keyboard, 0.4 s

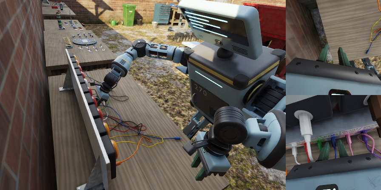R -254 644 770, -49 83 -26, -47 0 88, 27. L 216 459 262, -9 100 -1, -5 0 100, 32. Base. Camera 686, 5 57 82, 100 -9 0

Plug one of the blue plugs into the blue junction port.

R> d14 r20 w4 z5
